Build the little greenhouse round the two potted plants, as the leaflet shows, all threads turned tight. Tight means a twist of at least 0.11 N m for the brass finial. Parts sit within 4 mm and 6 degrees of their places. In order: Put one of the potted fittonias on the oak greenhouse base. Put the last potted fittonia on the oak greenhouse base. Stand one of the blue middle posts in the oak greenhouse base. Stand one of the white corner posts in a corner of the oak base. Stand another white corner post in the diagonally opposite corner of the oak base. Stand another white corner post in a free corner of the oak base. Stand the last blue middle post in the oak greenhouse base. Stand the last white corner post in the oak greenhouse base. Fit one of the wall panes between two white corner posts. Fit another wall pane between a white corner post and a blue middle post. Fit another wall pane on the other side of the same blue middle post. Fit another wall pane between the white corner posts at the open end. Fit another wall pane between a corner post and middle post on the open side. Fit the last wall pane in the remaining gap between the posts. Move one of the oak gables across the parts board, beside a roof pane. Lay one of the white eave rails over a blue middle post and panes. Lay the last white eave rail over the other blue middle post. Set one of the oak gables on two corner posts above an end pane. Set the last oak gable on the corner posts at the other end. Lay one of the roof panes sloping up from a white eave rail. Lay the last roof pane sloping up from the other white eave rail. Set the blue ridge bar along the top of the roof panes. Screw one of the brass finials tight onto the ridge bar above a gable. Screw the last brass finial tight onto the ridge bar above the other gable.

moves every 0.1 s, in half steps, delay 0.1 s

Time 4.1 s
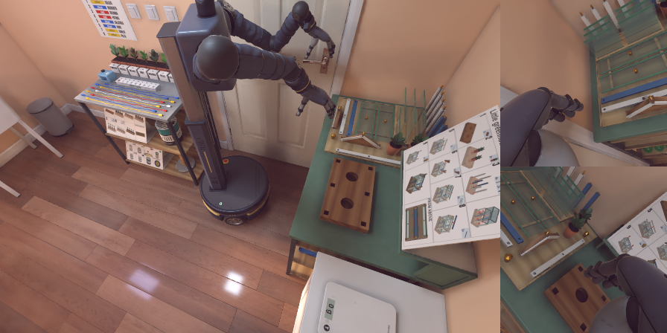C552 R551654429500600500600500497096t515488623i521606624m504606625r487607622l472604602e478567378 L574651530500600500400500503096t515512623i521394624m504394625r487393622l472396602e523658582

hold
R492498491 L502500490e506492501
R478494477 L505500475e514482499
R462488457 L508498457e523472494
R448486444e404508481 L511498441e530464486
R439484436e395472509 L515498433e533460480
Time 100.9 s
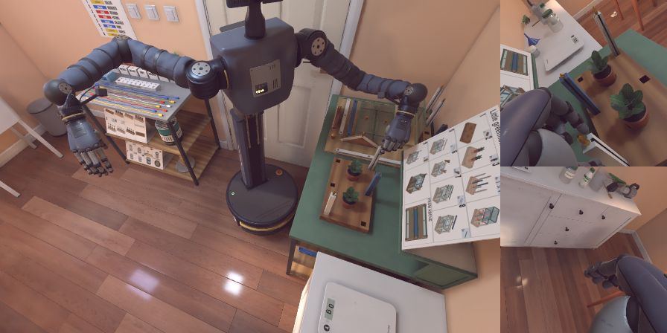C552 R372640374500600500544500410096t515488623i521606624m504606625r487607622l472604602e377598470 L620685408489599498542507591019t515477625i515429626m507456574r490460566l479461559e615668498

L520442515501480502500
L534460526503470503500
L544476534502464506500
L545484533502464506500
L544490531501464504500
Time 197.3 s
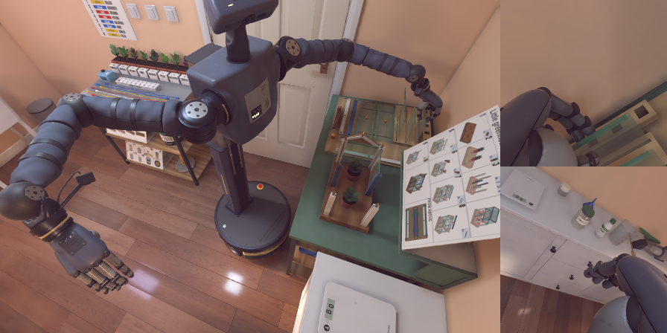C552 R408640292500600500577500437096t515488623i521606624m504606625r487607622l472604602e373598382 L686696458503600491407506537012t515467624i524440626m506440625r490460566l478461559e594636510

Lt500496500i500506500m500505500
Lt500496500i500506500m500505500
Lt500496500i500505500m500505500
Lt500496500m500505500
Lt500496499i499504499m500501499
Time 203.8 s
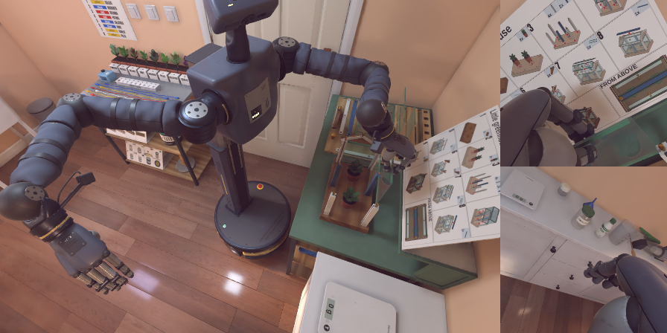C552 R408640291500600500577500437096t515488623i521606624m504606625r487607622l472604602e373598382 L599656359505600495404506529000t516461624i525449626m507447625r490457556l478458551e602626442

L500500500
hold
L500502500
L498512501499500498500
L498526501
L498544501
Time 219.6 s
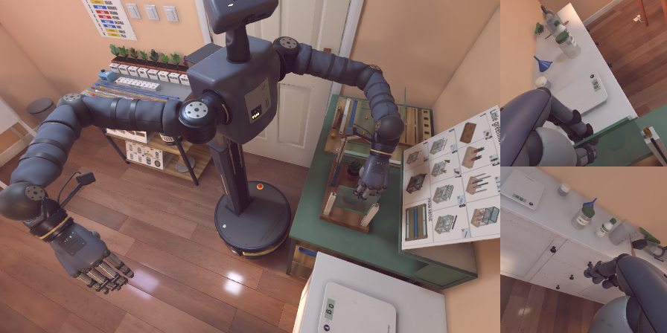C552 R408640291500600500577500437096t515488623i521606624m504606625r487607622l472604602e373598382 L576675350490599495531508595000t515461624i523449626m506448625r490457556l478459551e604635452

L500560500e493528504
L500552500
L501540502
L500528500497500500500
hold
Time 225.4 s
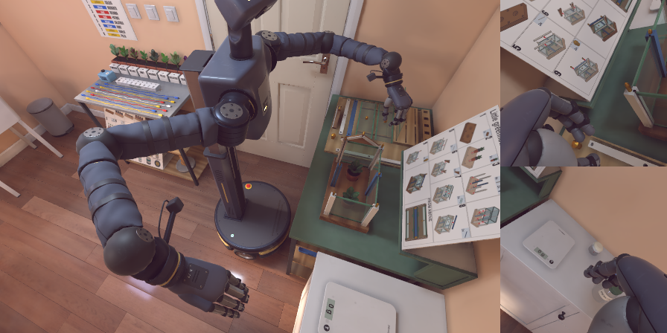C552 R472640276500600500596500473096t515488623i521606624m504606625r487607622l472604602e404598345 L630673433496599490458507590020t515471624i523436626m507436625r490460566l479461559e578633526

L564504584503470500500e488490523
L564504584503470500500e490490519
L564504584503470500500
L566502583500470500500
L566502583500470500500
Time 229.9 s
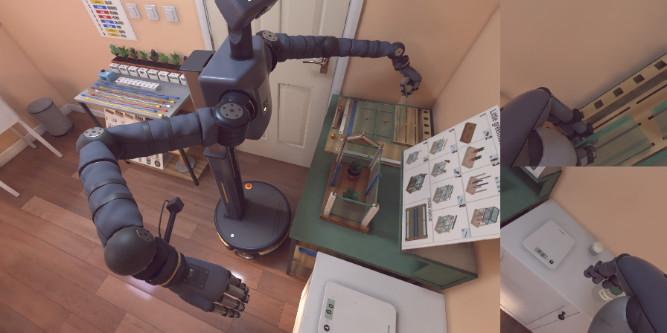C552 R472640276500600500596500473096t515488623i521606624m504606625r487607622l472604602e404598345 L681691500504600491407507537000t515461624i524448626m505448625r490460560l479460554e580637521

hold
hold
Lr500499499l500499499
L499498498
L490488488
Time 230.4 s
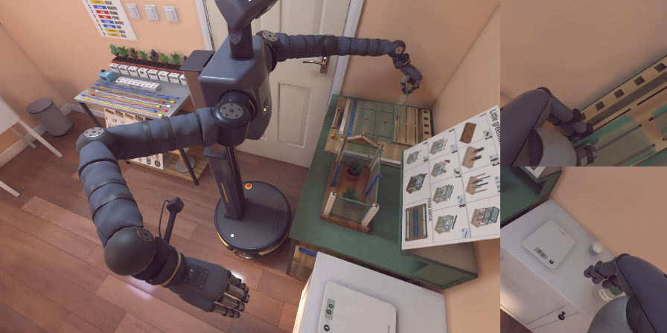C552 R472640276500600500596500473096t515488623i521606624m504606625r487607622l472604602e404598345 L681690500504600491407507537000t515461624i524448626m505447625r490459557l478459552e579636522

L475478476r499499499
L458466462e474480553
L442456449
L436448441
L433446438
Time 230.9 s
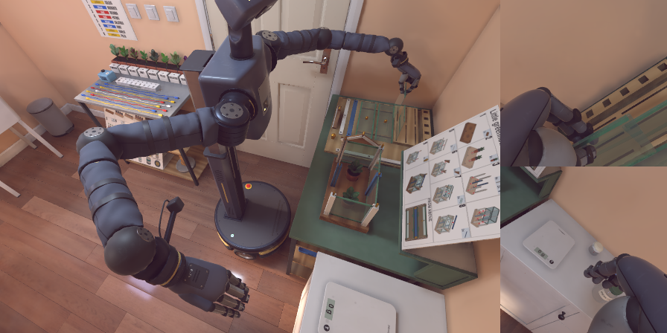C552 R472640277500600500596500473096t515488623i521606624m504606625r487607622l472604602e404598345 L671682491504600491407507537000t515461624i524448626m505447625r490458556l478459551e574632533

L434446435
L435446437
L435446437
L435446437
L434448435
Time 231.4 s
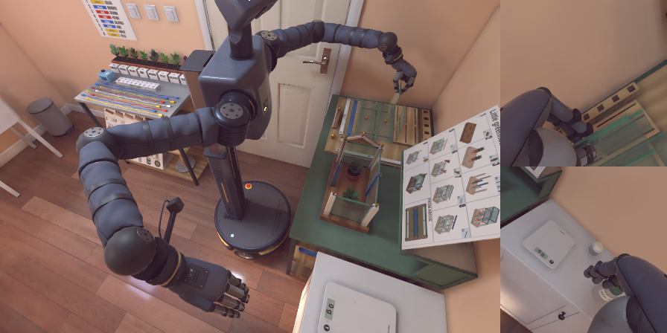C552 R472640277500600500596500473096t515488623i521606624m504606625r487607622l472604602e404598345 L653668474504600491407507537000t515461624i524448626m505447625r490458556l478459551e569627541

L432452434e504480499
L430456434
L430458434
L430462434
L430464431
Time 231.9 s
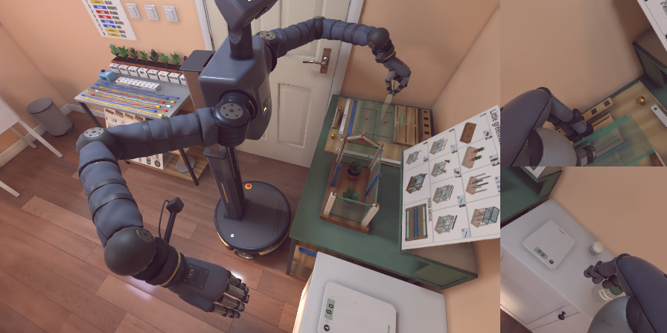C552 R472640276500600500596500473096t515488623i521606624m504606625r487607622l472604602e404598345 L634656456504600491407507537000t515461624i524448626m505447625r490458556l478459551e570623540

L429468429500498500500
L426474429
L426476429e531486459
L426480429e535484445
L426484429e536486439
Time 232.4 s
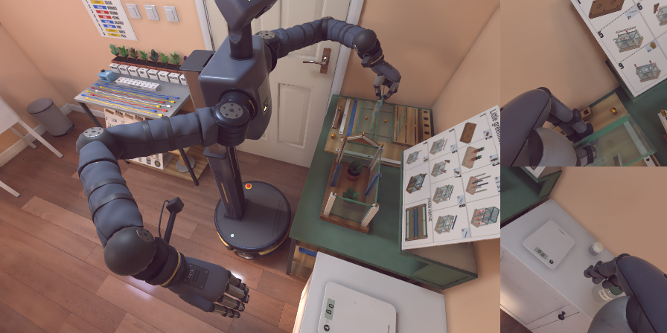C552 R472640276500600500596500473096t515488623i521606624m504606625r487607622l472604602e404598345 L615648438504599491407507536000t515461624i524448626m505447625r490458556l478459551e577621531

L424488430
L424488427
L424494427
L424494427
L426500429e523484403
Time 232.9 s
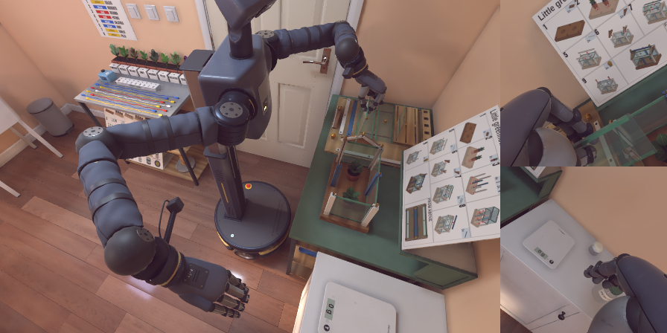C552 R472640276500600500596500473096t515488623i521606624m504606625r487607622l472604602e404598345 L594645418504599491407507536000t515461624i524448626m505447625r490458556l478459551e587618511

L431514435
L441528448t502483493i497510495r500499499
L465536470
L488538489
L500524500
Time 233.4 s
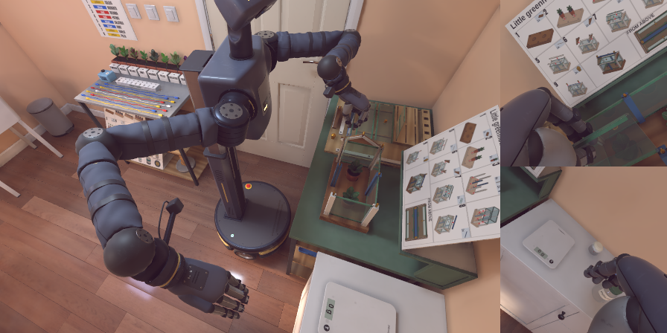C552 R472640276500600500596500473096t515488623i521606624m504606625r487607622l472604602e404598345 L580651405504600491407507536000t514460624i523448625m505447625r490457556l478459551e590619490

L501508502498500501500
hold
hold
L499500498504500499500
L499502498506498498500
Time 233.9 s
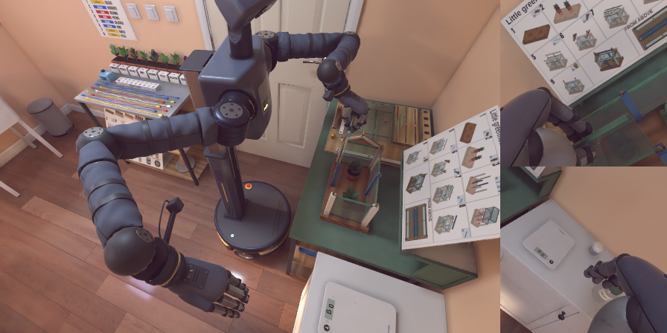C552 R472640276500600500596500473096t515488623i521606624m504606625r487607622l472604602e404598345 L580653405504600491407507536000t514460624i523448625m505447625r490457556l478459551e590621490

hold
hold
hold
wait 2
L500502500502500499500
L500504500
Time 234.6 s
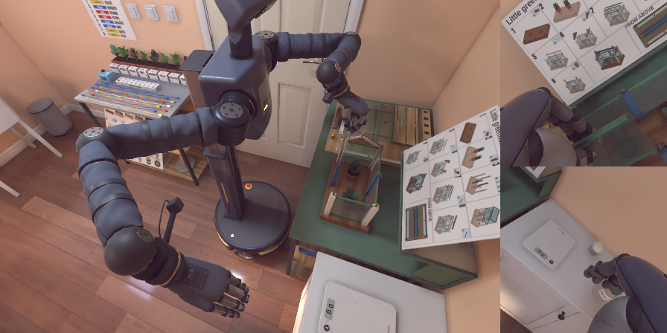C552 R472640276500600500596500473096t515488623i521606624m504606625r487607622l472604602e404598345 L580654405505600493407507536000t514460624i523448625m505447625r490457556l478459551e590620488

L500508500t501484494i499510496m500508496
L500514500
hold
L501504502
hold
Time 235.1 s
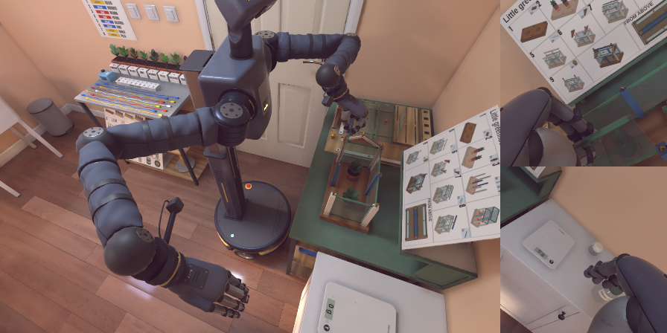C552 R472640276500600500596500473096t515488623i521606624m504606625r487607622l472604602e404598345 L580656405505600494407507536000t514461624i524449625m506447625r490457556l478459551e590621488

hold
L498514501502500499500
L496530501500500497500
L496546501
L498556501e497528505
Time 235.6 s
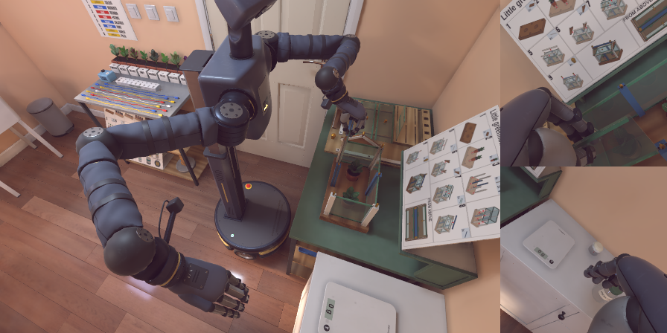C552 R472640276500600500596500473096t515488623i521606624m504606625r487607622l472604602e404598345 L580659405506600494407508536000t514461624i524449625m506447625r490457556l478459551e590623488

L501564502e496528508
L501568502e495532507
L500570500e494536505
L500566500t502483494
L500558500
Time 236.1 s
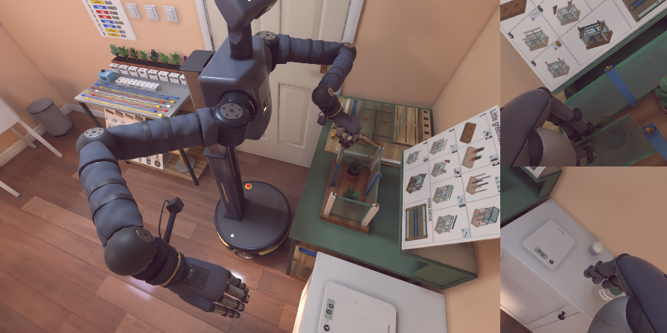C552 R472640276500600500596500473096t515488623i521606624m504606625r487607622l472604602e404598345 L580675405506600494407508536000t514461624i525449625m506447625r490457556l478459551e589632490

L498552501
L498542501
L498530501
L500516500
L500504500
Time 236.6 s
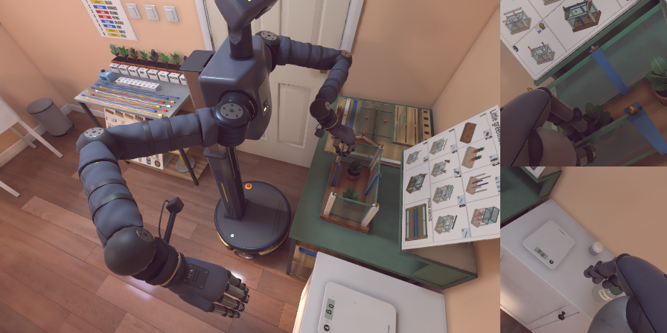C552 R472640276500600500596500473096t515488623i521606624m504606625r487607622l472604602e404598345 L579690405506600494407508536000t515461624i525448625m506447625r490457556l478459551e587639491

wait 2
Lt502487495i497508497m500506497
Lt500496499i499503499m500502499
Lt500501500i500499500m500499500
Lt500502500i501498500m500498500
Lt500503500i500497500m500497500
Lt500504500i500496500m500496500
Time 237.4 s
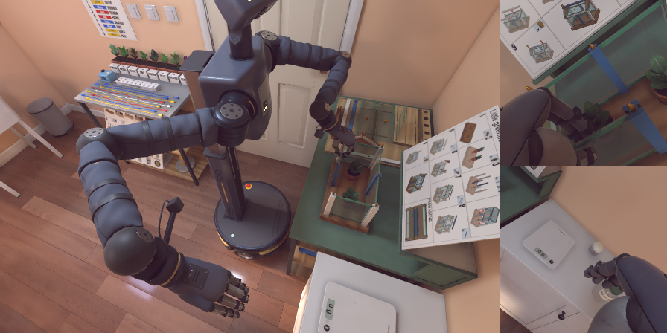C552 R472640276500600500596500473096t515488623i521606624m504606625r487607622l472604602e404598345 L579690405506600494407508536002t514463624i525446625m506445625r490457556l478459551e587640491

Lt500509500i500490500m500491500r500502504l500501502
Lt501506500i500491500r500501504l501502505
Li499493500r500502507l500501504
hold
L500496500m500499500r500500504l500500502
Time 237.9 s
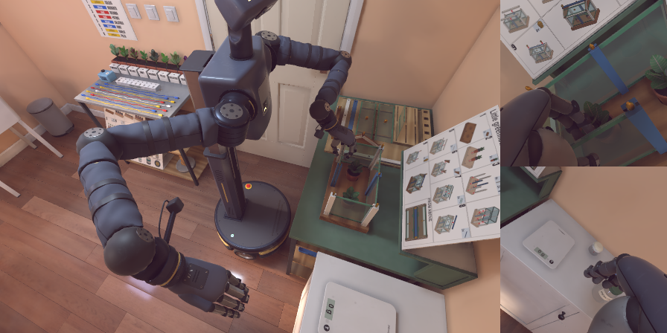C552 R472640276500600500596500473096t515488623i521606624m504606625r487607622l472604602e404598345 L579690405506600494407508536019t515470624i524436625m506436625r490459561l478460555e587640491

L500480500r500500502e504484499
L504460502r500500502e507472499
L516444510r500500502l500500502e507464512
L532440523r500500502e507462536
L557454541e499464565
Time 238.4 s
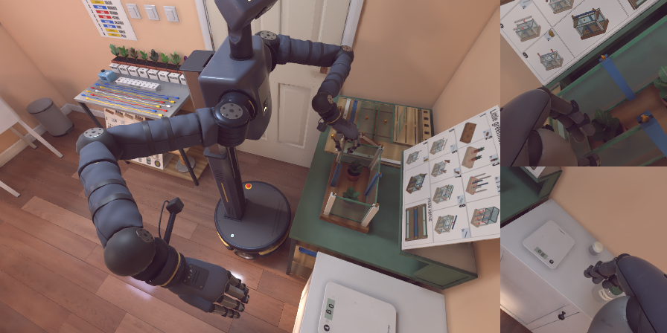C552 R472640276500600500596500473096t515488623i521606624m504606625r487607622l472604602e404598345 L582681406507600494407508536020t515471624i524435625m506436625r490460565l478460558e588635492

L577476556l501500501e491472583
L588490562500500503500e483480589
L589496564e478486586
L588498562498502501500l500501501e474488579
L587500561e474488569
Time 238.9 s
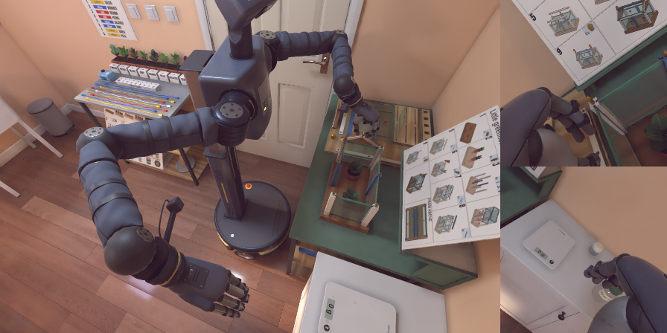C552 R472640277500600500596500473096t515488623i521606624m504606625r487607622l472604602e404598345 L603676421505600494407507536020t515471624i524435625m506436625r490460566l479460559e585628512

L588500559498500501500e476486556
L587500561
L588500562498500501500
L588500562
L588500562
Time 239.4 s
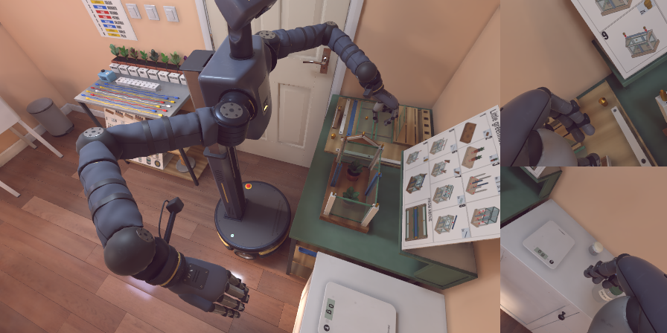C552 R472640276500600500596500473096t515488623i521606624m504606625r487607622l472604602e404598345 L624676436504600493407506536020t515471624i524435625m506436625r490460566l478461560e579625527

L587500561498502501500
L588500559
L588500559500500500500e500488503
L587504561500500500500
L587506561
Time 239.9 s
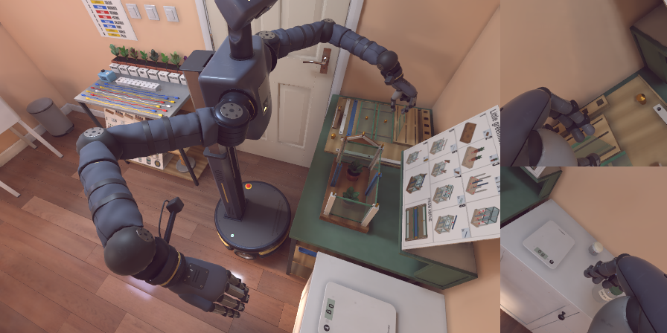C552 R472640277500600500596500473096t515488623i521606624m504606625r487607622l472604602e404598345 L650676454502600492407505537020t515471624i524435625m506436625r490460566l478461560e577623530

L580518556500500500500
L569530549
L544536531500500500500
L519538513
L504524502
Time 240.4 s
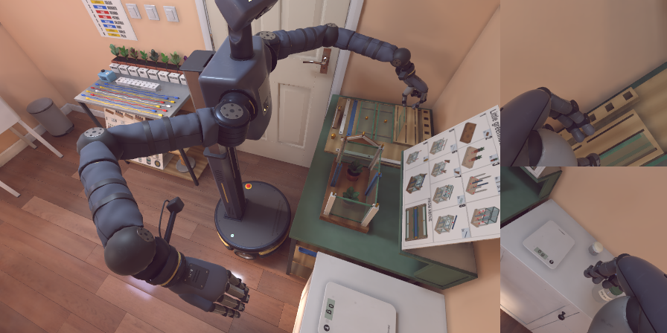C552 R472640277500600500596500473096t515488623i521606624m504606625r487607622l472604602e404599345 L668683466501600492407504538020t515470624i524435625m506436625r490460566l478461560e580626526

hold
hold
hold
L497514503499500498500
L494528502499500496500
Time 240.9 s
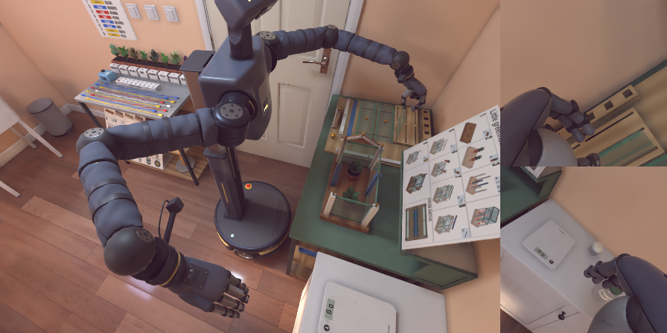C552 R472640276500600500596500473096t515488623i521606624m504606625r487607622l472604602e404599345 L668685466502600492407505538020t515470624i524435625m506436625r490460566l478461560e580628525

L496538501499500496500
L497540500
L498538501
L500530500
L500516500
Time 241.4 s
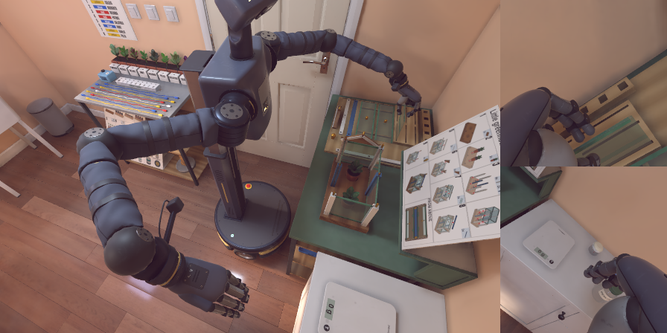C552 R472640276500600500596500473096t515488623i521606624m504606625r487607622l472604602e404599345 L667695466504600491408507537020t515470624i524435625m506436625r490460566l478461560e579632525

hold
hold
L500500500t500496500i500504500m500504500
Lt500495500i500505500m500505500
Li500505500m500505500
Lt500496500i500505500m500505500
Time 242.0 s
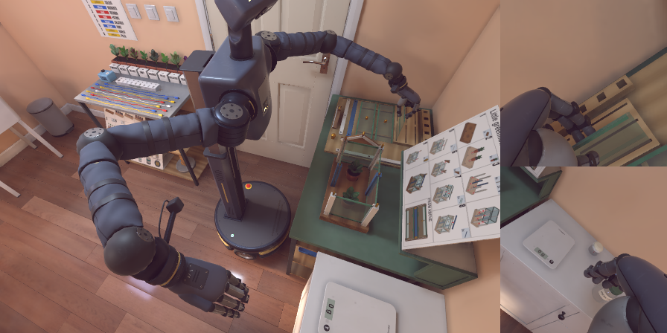C552 R472640276500600500596500473096t515488623i521606624m504606625r487607622l472604602e404599345 L667696466504600491408507537014t515468624i524438625m506439625r490460566l478461560e579633525

Lt500496500i500505500m500505500
Lt500496500i500505500m500505500
Lt500496500i500506500m500505500
Lt500496500i500505500m500505500
Lt500499500i500502500m500501500
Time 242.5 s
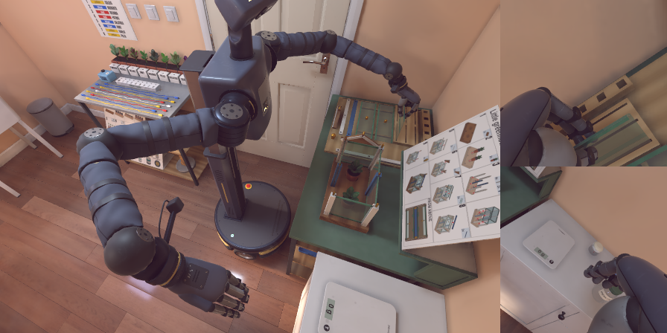C552 R472640276500600500596500473096t515488623i521606624m504606625r487607622l472604602e404599345 L667696466504600491408507537001t515462625i524446626m506446626r490460566l478461560e579633525

Lt500492497i499503498m500503498r500500499l501500499
Lt501485494i498506497m499505496r500500497l501500497
Lt502481492i498508496m499508495
L500498500t502483493r500500497l501500497
L500486500t502483493i498509496m499509495r500500497l501499497
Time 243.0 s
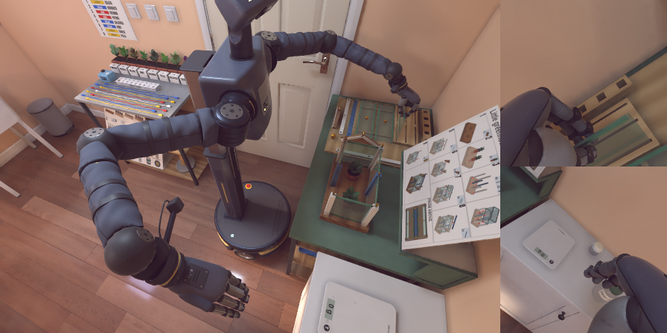C552 R472640276500600500596500473096t515488623i521606624m504606625r487607622l472604602e404599345 L667696466504600491408507537000t515460624i524447625m506447625r490460564l479461557e579633525

L500474500m499509496e499482506
L498470501r500500497l500500498
L498472501r500500497l500500498
L500482500
Lr500499497l500499498
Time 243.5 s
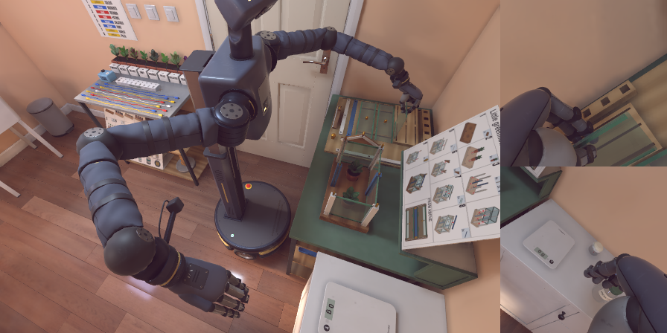C552 R472640276500600500596500473096t515488623i521606624m504606625r487607622l472604602e404598345 L667690466504600491408507537000t515460624i524447625m505447625r490460559l479461554e579630526

hold
hold
L499480498
L496456498r500499499l500499499
L492430494
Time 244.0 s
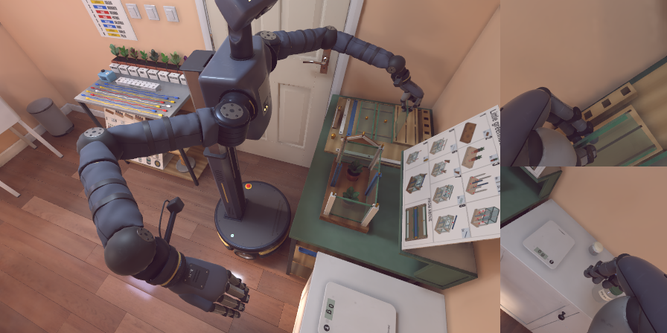C552 R472640277500600500596500473096t515488623i521606624m504606625r487607622l472604602e404598345 L667689466504600491408507538000t515460624i524447625m505447625r490459557l479460552e579629526

L483414486
L473406473r499499499e496456514
L461412465
L449424454
L441434445
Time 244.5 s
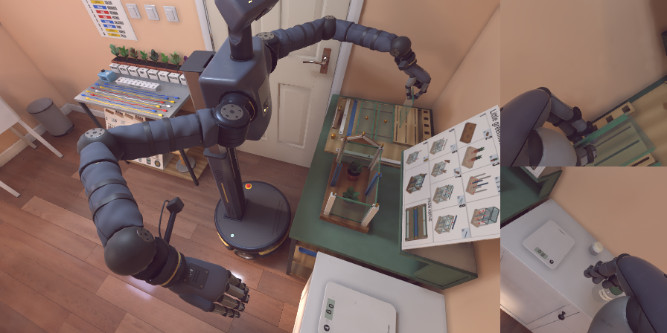C552 R472640276500600500596500473096t515488623i521606624m504606625r487607622l472604602e404599345 L660665459504600491408507537000t515460624i524447625m505447625r490458556l478459551e578620529

L436446439
L431454435
L428458432
L428460432
L428462432e514472473
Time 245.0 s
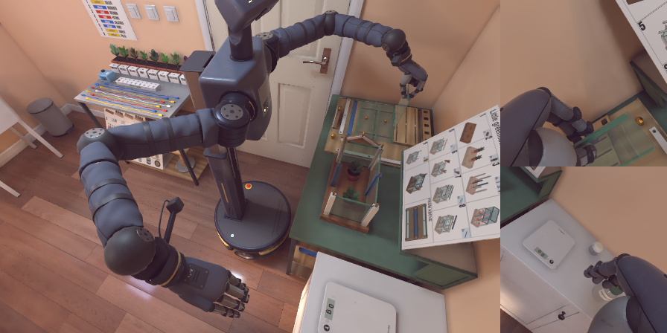C552 R472640277500600500596500473096t515488623i521606624m504606625r487607622l472604602e404599345 L641651442504600491408507537000t515460624i524447625m505447625r490458556l478459551e579614528

L427466431e518474465
L425468432503500500500e519480461
L425472432e520478452
L426476429e519474448
L424480427
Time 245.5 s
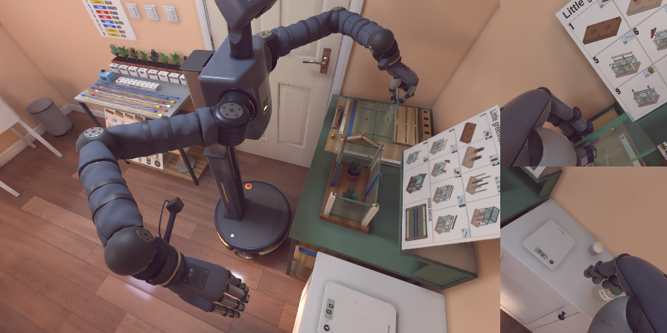C552 R472640277500600500596500473096t515488623i521606624m504606625r487607622l472604602e404598345 L622643424505600492407507537000t515460624i524447625m505447625r490458556l478459551e584608518

L423484429
L423488429500502500500
L423494429
L423498429e511480419
L423502429
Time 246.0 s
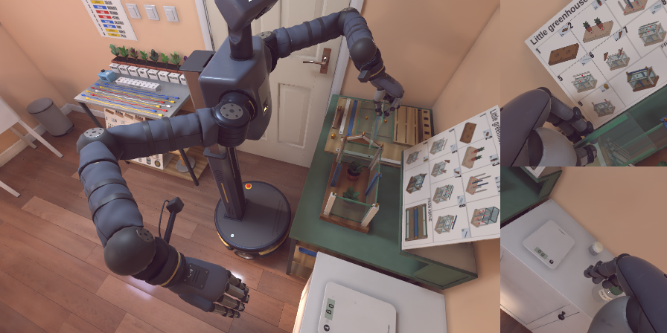C552 R472640276500600500596500473096t515488623i521606624m504606625r487607622l472604602e404599345 L601640405504600492408507538000t515460624i524447625m505447625r490458556l478459551e588603500

L423504429
L423508429
L423510429
L423514429e484492399
L424518430e478494401
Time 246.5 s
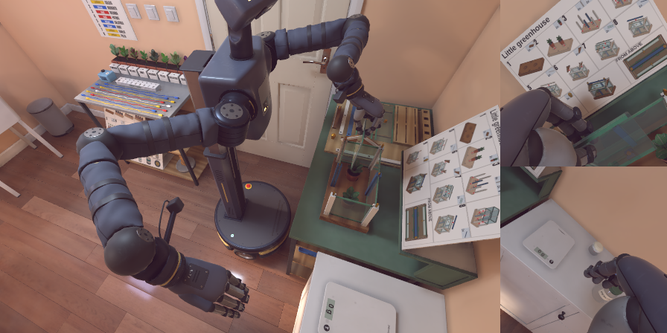C552 R472640276500600500596500473096t515488623i521606624m504606625r487607622l472604602e404598345 L580642386504600492408507538000t515460624i524447625m505447625r490458556l478459551e588600475

L433530438e477504413
L445542449
L469544471
L488540492
L500524500t501483494i497510496m500509495r500499500
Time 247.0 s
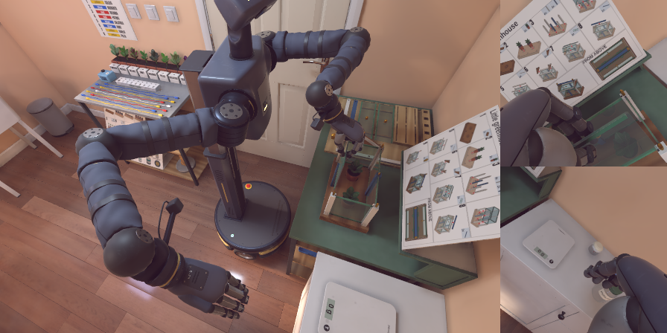C552 R472640276500600500596500473096t515488623i521606624m504606625r487607622l472604602e404598345 L566651372504600493408507538000t515460624i524447625m505447625r490458556l478459551e583603455

hold
hold
L498498501
hold
L503500500
